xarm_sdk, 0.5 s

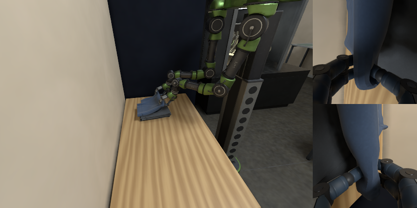R 555 -260 124, 81 7 -59, 59 5 81, 6, tips 0 -9 142, 12 13 146, -12 13 146. L 539 -64 124, 81 7 -59, -59 -5 -81, 5, tips 0 9 141, 12 -13 146, -12 -13 145. Base. Camera 663 993 761, -6 -86 -51, -99 10 -4
right.set_servo_cartesian([555.4, -260.3, 124.0, 126.0, 0.1, 94.9])
right.set_gripper_position(38)
right.move_thumb(0.0, -9.4, 141.8)
right.move_index(11.5, 13.4, 146.1)
right.move_middle(-11.5, 13.3, 145.8)
left.set_servo_cartesian([539.3, -64.4, 123.7, -126.0, 0.1, -85.3])
left.set_gripper_position(34)
left.move_thumb(0.0, 8.8, 141.5)
left.move_index(11.5, -13.4, 146.0)
left.move_middle(-11.5, -13.1, 145.4)
base.move(0.0, 0.0, 0.0)

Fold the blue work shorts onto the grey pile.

right.set_servo_cartesian([534.4, -259.3, 98.1, 126.0, 0.1, 94.8])
right.set_gripper_position(0)
right.move_thumb(0.0, 4.7, 135.1)
right.move_index(11.5, -1.9, 139.7)
right.move_middle(-11.5, -0.7, 139.3)
left.set_servo_cartesian([518.1, -62.3, 97.9, -126.0, 0.0, -85.3])
left.set_gripper_position(0)
left.move_thumb(0.0, -4.5, 135.2)
left.move_index(11.5, 1.2, 139.7)
left.move_middle(-11.5, 0.3, 140.1)
